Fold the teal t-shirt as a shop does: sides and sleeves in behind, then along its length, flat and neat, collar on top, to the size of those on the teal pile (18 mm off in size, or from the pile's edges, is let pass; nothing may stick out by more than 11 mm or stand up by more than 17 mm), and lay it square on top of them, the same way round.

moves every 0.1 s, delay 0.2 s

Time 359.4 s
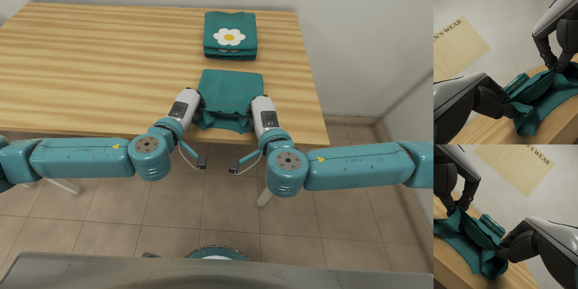C559 R522605336493577563500437577000t516537625i522550625m504547624e598573283 L488605340522577559482563424000t515463625i522448626m503450627e399577285

R500491504498500501500e501491505 L500490504499500500500
R500490504 L501489505498500500500
R501488506498500500500 L501488506498500500500
R502487507498500500500 L501488506498500500500
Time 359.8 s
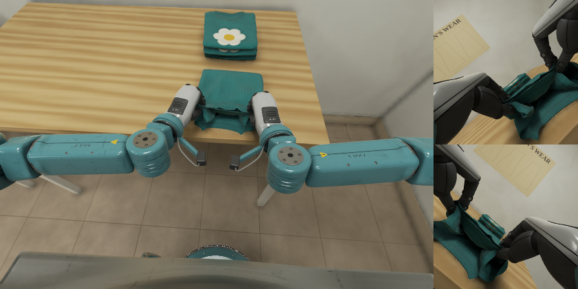C559 R522603336493578562500438578000t516537625i522550625m504547624e599571284 L488603341522578559482562424000t515463625i522448626m503450627e399576286

R501486507498500500500 L500486507498500501500
R501485507497500501500 L501485507497501501500
R501484508497500501500 L501484508497501500500
R501483510497501501500 L501483509497500500500
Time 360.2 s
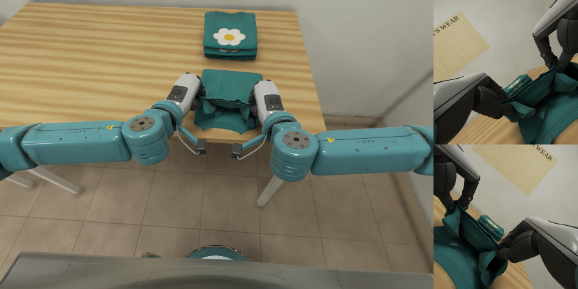C559 R523597339493580559501440580000t516537625i522550625m504547624e599567285 L488597344521580556482559422000t515463625i521448626m503450627e400573288

R501483511497500500500e500485506 L501482511497500500500e503485510
R501482511497500500500e501484506 L502482512497500500500e503484511
R502480512497500500500e501485505 L502481512497500501500
R502480513497500500500e501486505 L501480513497500501500
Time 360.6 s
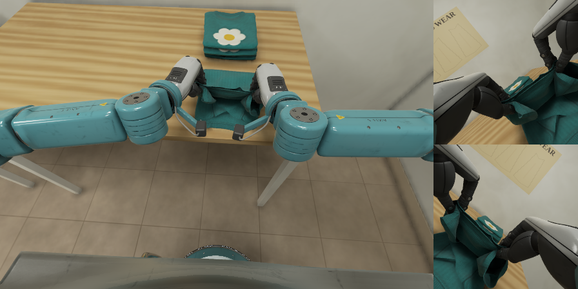C559 R523591343492582556502444583000t516537625i522550625m504547624e600562287 L488591347521583552481556419000t515463625i521448626m503450627e400568292

R502480514497500501500e501486504 L501479514497500500500
R502480515497500501500e501485504 L502480515497500500500
R502479516497500501500 L502479516497500500500
R502480517496500500500 L502480517497500501500
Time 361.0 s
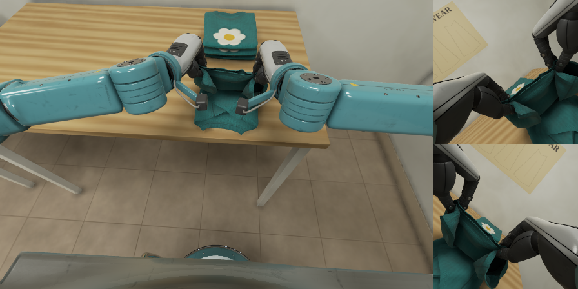C559 R524582348492585552502448586000t516537625i522550625m504547624e600556289 L489582353521585548480551417000t515463625i521448626m503450627e402561296

R502481518496500500500 L502481518497500501500
R502481519497500501500 L502482519496500500500
R503481520497500501500 L502481520496500500500
R503481521497500500500 L503480521497500500500
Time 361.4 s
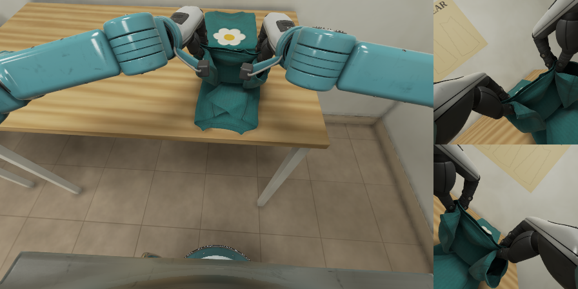C559 R525573356491588547502453588000t516537625i522550625m504547624e600549291 L490573360520588544480547414000t515463625i521448626m503450627e405555300

R503481523497500500500 L503481523497500500500
R503482523497500500500e493485506 L503482523497500501500
R503484524497500501500e492485506 L503484523497500501500
R503487524497500501500 L503487524498499500500
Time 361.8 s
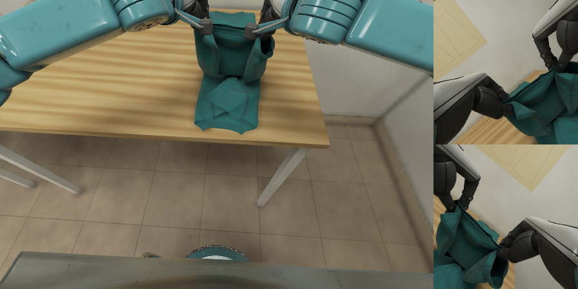C559 R526565365490590542502457590000t516537625i522550625m504547624e597544293 L491565369520590539480542412000t515463625i521448626m503450627e409549303

R503491524 L502491524498499500500m502518490e514489506
R503496524499500500500 L502496524e513490505
R503498524 L502499525
R503500524501500500500 L503500525501500500500
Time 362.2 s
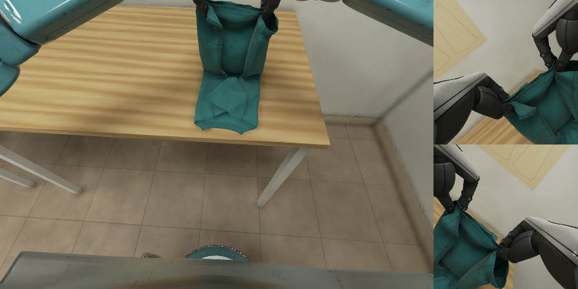C559 R527559375490592539502461592000t516537625i522550626m504547624e594539296 L492559379519592535480538410000t515463625i521448626m503450627e416543306

R503501524502500500500 L503501524502500500500
R502502524502500500500 L502502523
R502502522502501500500 L501502522502500500500
R501503520503500500500 L502502520503500499500
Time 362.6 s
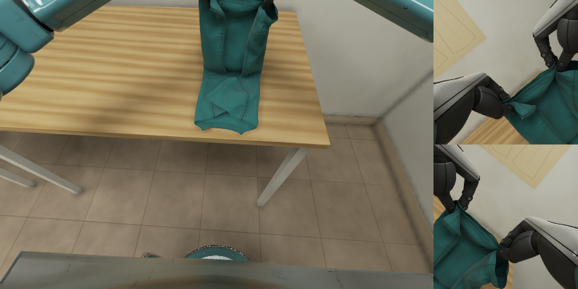C559 R528559385490592539502461592000t516537625i522550626m504547624e589539298 L494559390519592535480539410000t515464625i521449626m504450627e422542308

R502504518504500499500 L502504518504500499500
R501506516504500499500 L501507516504500499500
R501508514504500499500 L501508514505500499500
R501510513505500500500 L501509513505500500500
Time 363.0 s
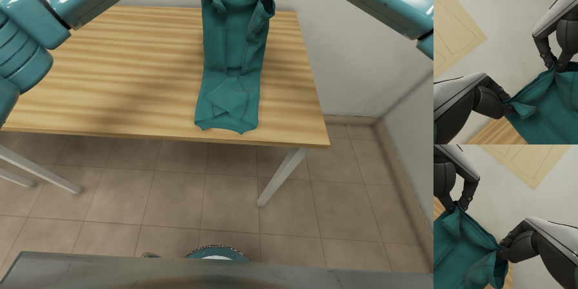C559 R529561394490590542502458591000t516537625i522550626m504547624e584540300 L494561399519590539480542411000t515464625i521448626m504450627e428542309

R501510511505500500500e495505502 L501510511504500500500
R501511510504500500500 L501511510503500500500
R500510509503500500500 L500511509503500499500
R500510508503500499500 L500510508503500499500
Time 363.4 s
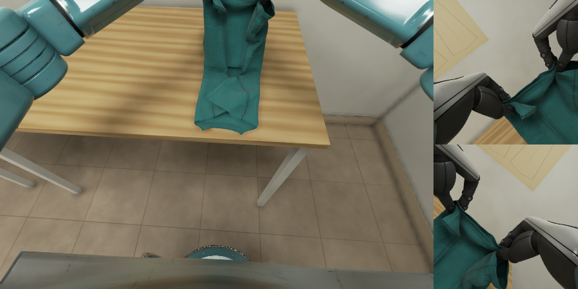C559 R529565400491587548502452588000t516537625i522550625m504547624e581543301 L495564405520588544480548414000t515464625i521448626m504450627e431545309

R500509507 L500509507503500500500
R500508505502501500500 L500507505503500500500
R500504503 L500504503
R500501501 L500501501
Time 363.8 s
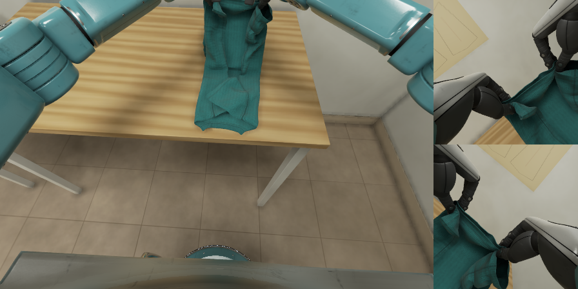C559 R530569404492585551501449586000t516537625i522550625m504547624e579545301 L495569408521585548480551416000t515464625i521448626m504450627e434547309

hold
hold
hold
hold
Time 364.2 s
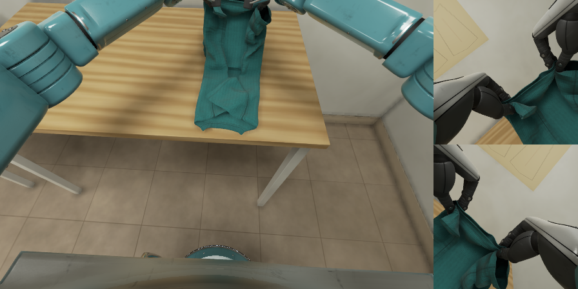C559 R530570405492585552502448585000t516537625i522550625m504547624e578546301 L495570409521585549481553417000t515464625i521448626m504450627e434548309

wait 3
R500500499 L500500499 B501500500
R500500497 L500500497 B503500500
R500500496 L500500496 B504500500
R499500496 L499501496 B504500500
R499500495 L499500495 B505500500
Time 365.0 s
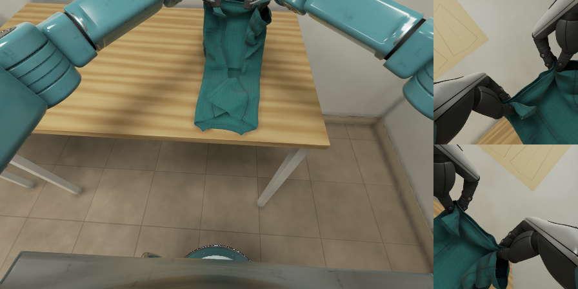C559 R530570404492585553502447585000t516537625i522550625m504547624e579547301 L495570409521585549481553417000t515464625i521448626m504450627e433549309

R500500493 L499500493 B506500500
R500501493 L500500493 B507500500
R499501492 L499500492 B508500500
R498500491 L499499491e490499499 B509500499
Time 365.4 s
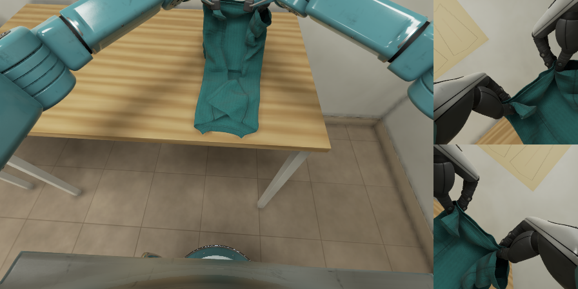C559 R529570402492585553502447585000t516537625i522550625m504547624e581547300 L494570406521585549481553417000t515464625i521448626m504450627e431550308

R499500490 L499500490 B510500499
R499500489 L499500489 B511500500
R499500488500499500500 L499500488 B511500500
R499500488e509498497 L498500488 B512500500
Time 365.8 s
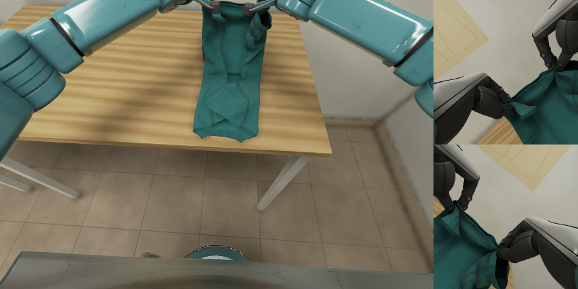C559 R529570397492585553502447585000t516537625i522550625m504547624e584548299 L494570402521585549481553417000t515464625i521448626m504450627e427550307

R499500487 L499501487 B512499500
R498500487 L498501487 B513499500
R499500486 L499500485 B514500499
R498500485 L498500485 B515500499
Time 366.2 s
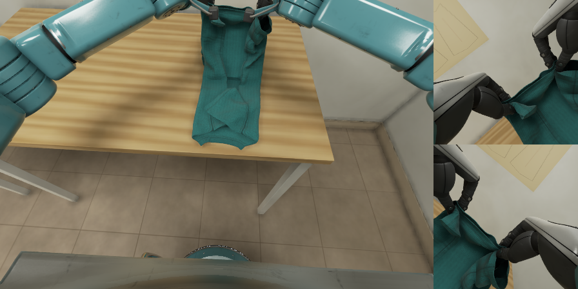C559 R528570393491585553501447585000t516537625i522550625m504547624e587548298 L493570397521585549481553417000t515464625i521448626m504450627e423552307

R498500485 L498501485 B515500500
R499500484 L499500484 B515500500
R498500484 L499499484 B515500500
R498501484 L498500484 B516500500
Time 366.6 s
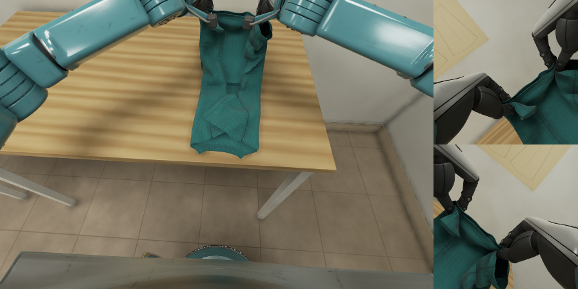C559 R527570385491585553501447585000t516537625i522550625m504547624e591549295 L493570390521585549481553417000t515464625i521448626m504450627e418554304

R498501483e507498497 L498500483499499500500e491500497 B516500499
R498500483 L498501483e491499497 B516500499
R499499483 L499500483500500500500 B517499500
R498500483 L499500482 B517499500
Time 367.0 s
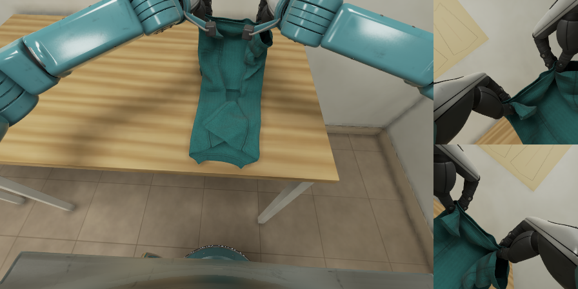C559 R527570378491585553501447585000t516537625i522550625m504547624e594550294 L492570382520585549481552417000t515464625i521448626m504450627e414555303

R499501483 L498500483 B517500500
R498500482 L498500483 B516500499
R497500483 L498500483 B516500499
R499500483 L499500482 B517500500
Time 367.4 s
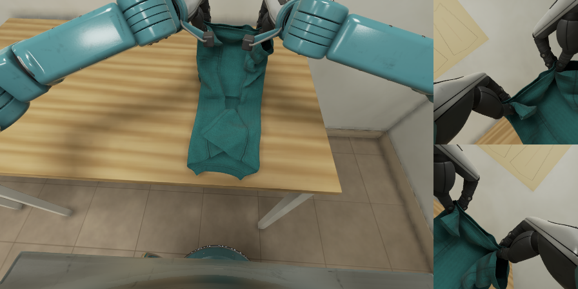C559 R526570371491584553501447585000t516537625i522550625m504547624e596550292 L491570375521585549481552417000t515464625i521448626m504450627e411556301

R499500484 L498500483 B517500500
R498500484499499500500 L498500484 B516500500
R498500483 L499500483e495499498 B515500499
R499500484 L499500483e495498498 B515500499
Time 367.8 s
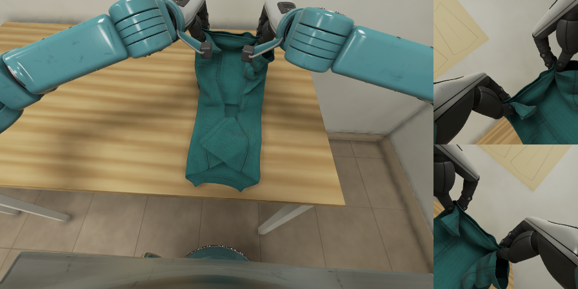C559 R525570363491585553501447585000t516537625i522550625m504547624e598551291 L490570367521585549481552417000t515464625i521448626m504450627e408557299

R499500485 L498500485500499500500 B515500500
R498500485e502498499 L498500486 B515499500
R498500485e502498499 L499500485 B514499500
R499500486e502499499 L499500485 B513500500
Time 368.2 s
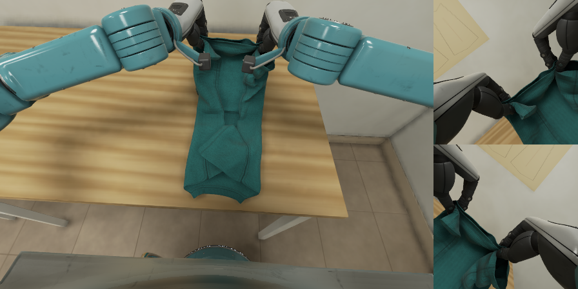C559 R525570356491585552501448585000t516537625i522550625m504547624e600552290 L490570360520585549482553417000t515464625i521448626m504450627e405557299

R499500487 L499500486 B513500500
R498500488 L498500488 B513500499
R499501488 L499500489 B512500499
R499500488 L499500489 B511500500
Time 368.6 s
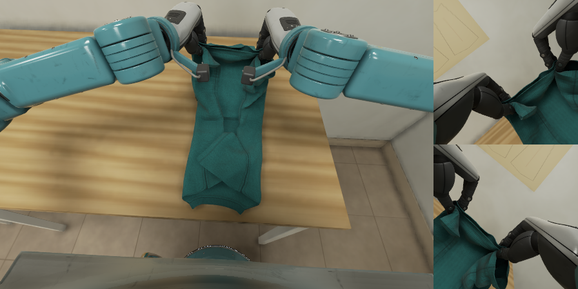C559 R524570351491585552501448585000t516537625i522550625m504547624e601551290 L489570355520585549482553417000t515464625i521448626m504450627e404558299

R499500489 L499500489 B510500500
R499500491 L499500490 B509500500
R499500492 L500500491 B508500500
R499500492 L499500492 B507500500
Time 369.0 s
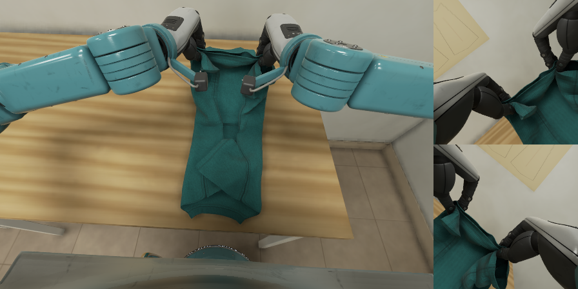C559 R524570346491585552501448585000t516537625i522550625m504547624e601552289 L489570350520585549482553417000t515464625i521448626m504450627e403559297

R499500493 L499500493 B507500500
R500500494 L500500494 B506500500
R499500495 L500500495 B505500500
R500500496 L500500496 B504500500
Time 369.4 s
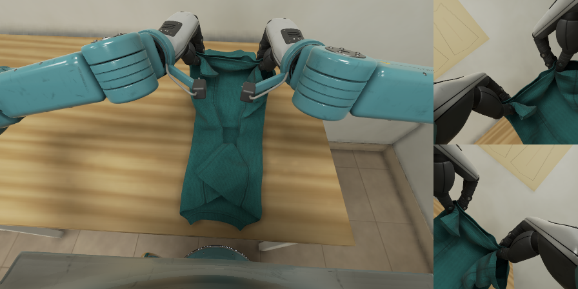C559 R523570343491585552501448585000t516537625i522550625m504547624e601553289 L488570346520585549482553417000t515464625i521448626m504450627e403559297

R500500497 L500500497
R500500498 L500500498 B501500499
hold
hold
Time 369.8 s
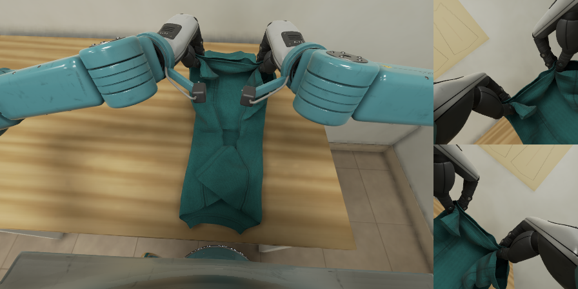C559 R523570341491585552501448585000t516537625i522550626m504547624e600553290 L488570345520585549482552417000t515464625i521448626m504450627e403560297

hold
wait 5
R500501502499500500500 L500501502499500500500
R500503505498500500500 L500503505498500500500
R500504508497500500500 L500504507498500500500
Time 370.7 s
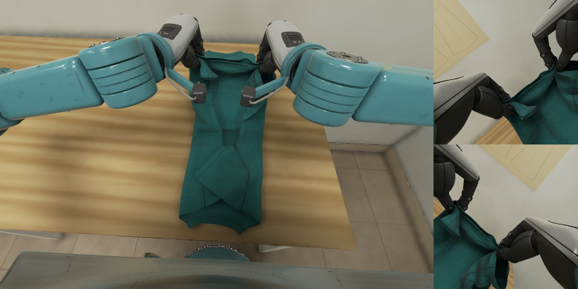C559 R523570341491585552501448585000t516537625i522550626m504547624e600553290 L488570345520585549482552417000t515464625i521448626m504450627e403560297

R501505509497500500500 L500505508497500500500
R500505509497499501500 L500506509496499501500
R500506510496499501500 L500506510496499501500
R501507512496500500500 L501507512496500500500
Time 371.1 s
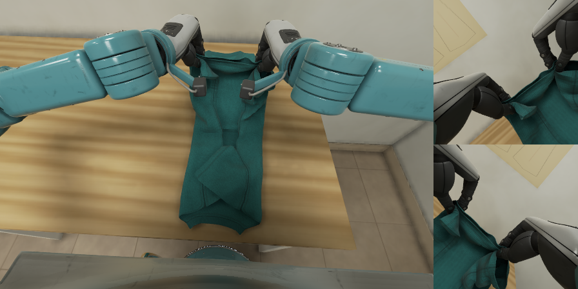C559 R523571344491587549501451587000t516537625i522550626m504547624e600553290 L488572347520587546482549415000t515464625i521448626m504450627e403560297

R500508513495500500500 L500508513495500500500
R500509514495499501500 L500509513494499501500
R501509515495499501500 L500508514495499501500
R501510515494500500500 L501509514495500500500
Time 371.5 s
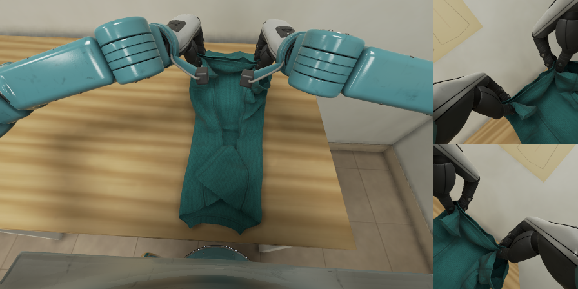C559 R523575348490590543500457590000t516537625i522550626m504547624e600553290 L489575352519590540482543412000t515464625i521448626m504450627e404560298

R500510515494500500500e496497504 L500510515494500500500
R500511516494499501500e496497503 L500511516493499501500
R501511517493499501500 L500511516493499501500
R501511517493499501500 L500512515493499501500
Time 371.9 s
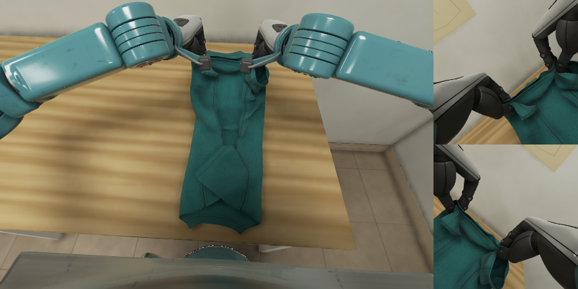C559 R523579355489593534500466594000t516538625i522550626m504547624e598553291 L489579359518593531483534408000t515464625i521449626m504450627e407559299

R500511516493500501500 L500512516493499500500
R500512516493500501500 L501512516493500500500
R500512516493499500500 L500512516493500501500e509495505
R500511516493499500500 L500511516494499501500t506455475
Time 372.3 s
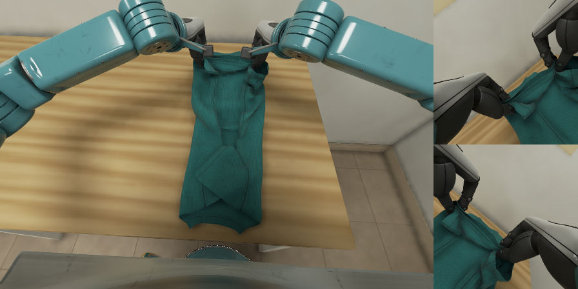C559 R523585362487596523499476597000t516538625i522550626m504547624e596553293 L489585365516596521484523404000t515464625i521449626m504450627e411559301

R501511516493499501500 L500510516494499500500
R501510517494500501500 L500510515493499500500
R500510517494500500500 L500509515493499501500
R499509515493499500500 L500509515494500501500
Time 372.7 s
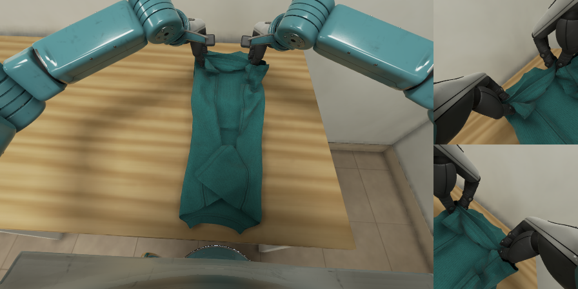C559 R524590369486598513498487599000t516538625i522550626m504547624e591553295 L489590372515598511484513402000t515464625i521449626m504450627e415558303

R500508514494499501500 L500509514494500500500
R501508512495500501500 L499508512494499500500
R500508509494500500500 L500507509495499500500
R500507507494500500500 L500507507495500501500
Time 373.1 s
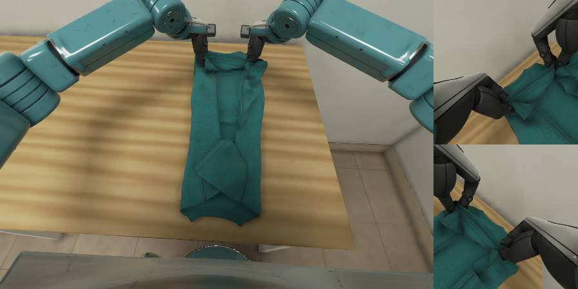C559 R524594375485599503497496600000t516538625i522550626m504547624e585553298 L489594377515599501485503401000t515464625i521449626m504450627e421557305

R499506506495500500500 L499506505495500501500
R499505504496500500500 L499505504496500500500
R500504503497500500500 L499505502496500500500
R500503501498500500500 L500503501
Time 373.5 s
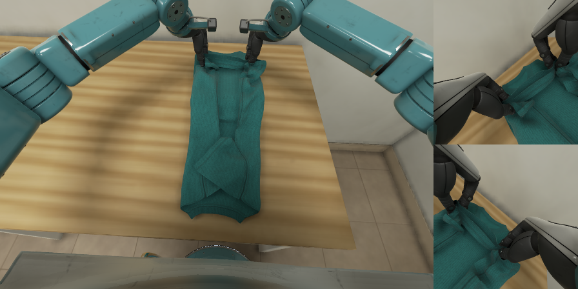C559 R523597378485599495497505600000t516538625i522550626m504547624e580553300 L489597380514599493485495401000t515464625i521449626m504450627e426556307

hold
hold
hold
hold
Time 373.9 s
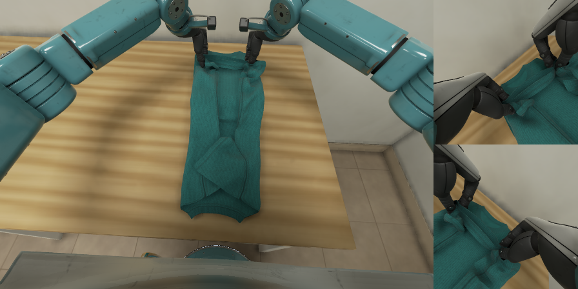C559 R523598378485599492497507600000t516538625i522550626m504547624e578552300 L489598380514599491485493401000t515464625i521449626m504450627e428555307

L500502501
L499502501
hold
hold
hold
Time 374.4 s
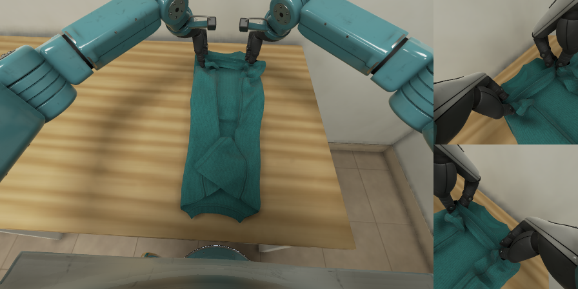C559 R523598378485599493497507600000t516538625i522550626m504547624e578552300 L488598380514599491485493401000t515464625i521449626m504450627e428555307

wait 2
R499500502 L500500501
R499500503501501500500t504537481i496476487m501491495 L500500502501500500500t505461481i497525487m501514491
R499500504502501500500t501518493i498493496m501502499 L501500503502500500500t502480492i499509495m500503495
R499500504502500500500t500506498i499500499m500504501 L501500504502500500500t500492498i500501499m500499498
R499500505503500500500t499497499i499508500m497510501 L501500504503500500500t500501499i500494499m500492499
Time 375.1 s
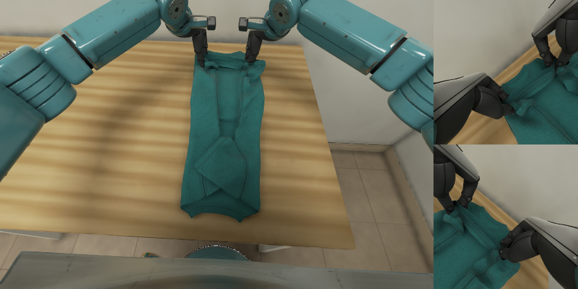C559 R523598378485599493498507600000t516538625i522550626m505547624e577552300 L488598381514599491485493401000t515464625i521449626m504450627e428555307

R500500505504500500500t499500499i500503499m498505501 L501499504504500500500t500498499i499498499m500496499
R500500504505500500500t499495499i500507498m499510500 L500500505505500500500t500504499i499493499m501492499
R500499505505500499500t499497500i500504499m500504500 L500500506505500499500t500501499i499496499m500497499
R500500507505500499500t500491500i499509499m500507500 L501500507506500499500t500508499i499491499m500494500
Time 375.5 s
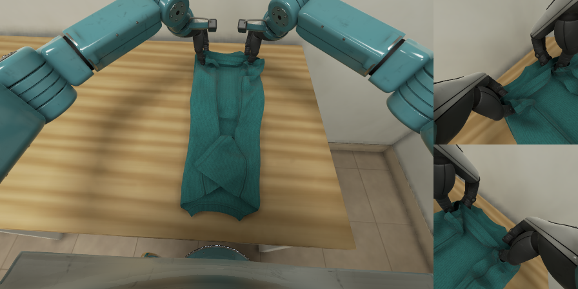C559 R523598381485599498498502600005t515537624i521557625m504556625e577553300 L489598382514599496485498401005t515463625i521443625m504443625e428556307

R500500509506500500500t500496500i500503501m500502500e501498501 L501499508506500499500t500504499i500497500m500498500
R501500509506500500500t501492500i500507501m500507500e501499500 L501499509505500500500t500508500i501494500m500493500
R501499510505500500500t500494500i500505501m500507500 L501499509505500500500t500507501i501494501m500493500
R500499509505500500500i500505500 L501499509505500500500
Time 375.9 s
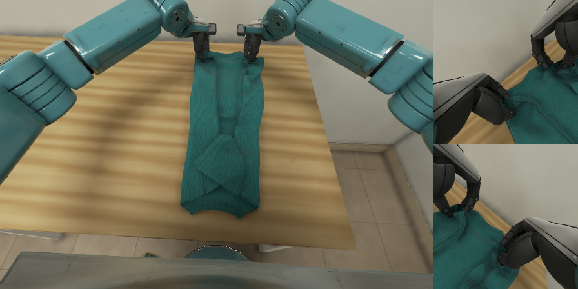C559 R523597384486599506498493600018t515530624i521564625m504563625e578553300 L489597386515599504485507401017t515469624i521436625m504438625e428557307

R500499509504500500500 L500500510504500500500
R501500510504500500500 L500500510504500500500i500499500
R501500510504500499500 L501499509504500499500
R500499508504500499500 L501498508504500499500
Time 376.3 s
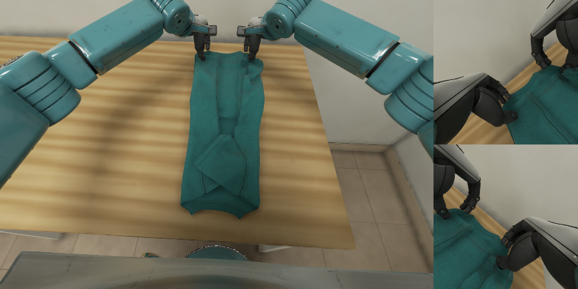C559 R523597388486598513498487599029t515525624i521569625m504569625e577553300 L489597390515598511485513402030t515476625i521431625m504431625e429557307

R500497507503500500500 L500497508503500500500
R500494506503500500500 L500495506503500500500
R500491504503500500500 L501491504503500500500
R500487501 L500487501e496492502
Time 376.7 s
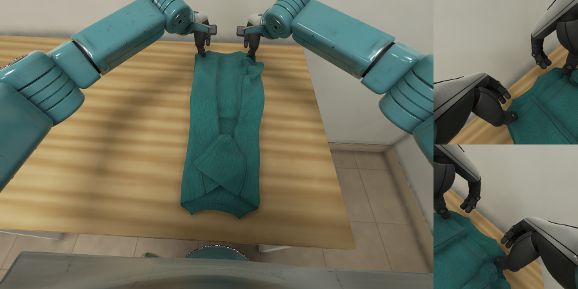C559 R524596392487598518498482598030t515525624i521569625m504569625e575554301 L489596394515598516485518403030t515476625i521431625m504431625e431557307

R501484498 L500484498
R500482496 L499482496
R499481494 L500481494
R499482492 L499482492
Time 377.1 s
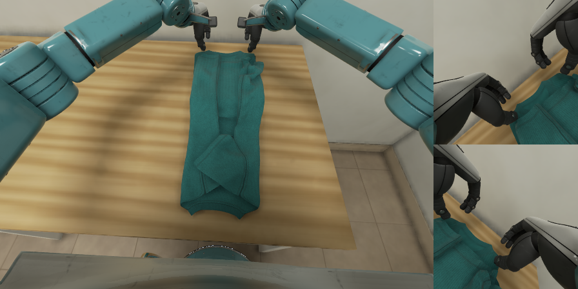C559 R524590392487597520498480598030t515525624i521569625m504569625e576552301 L489590394515597518485520403030t515476625i521431625m504431625e430554308

R500485492 L499485492
R500492496 L500491496
R500497499
L500500500
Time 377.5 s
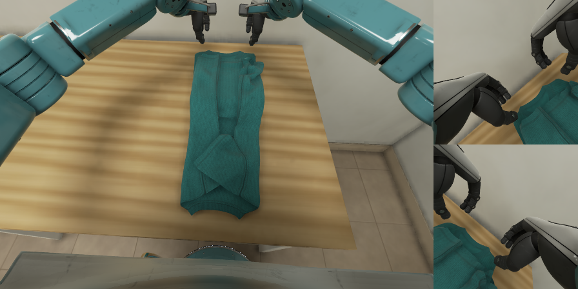C559 R523583389487597520498479598030t515525624i521569625m504569625e579549301 L489583391515597518485520403030t515476625i521431625m504431625e427552308

hold
Rt500501500i500498500m500499500
R500501498499499500500t501505500m501498500
R500502495499497500500t500501500e505497499
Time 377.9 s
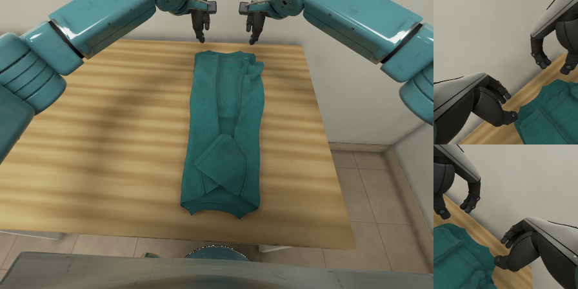C559 R523583389487597520498480598030t515525624i521569625m504569625e579548301 L489583391515597518485520403030t515476625i521431625m504431625e426551308

R501502493498496500500m500499500
R502502493498496500500
R502504492498495500500t500499500
R501505491497494500500
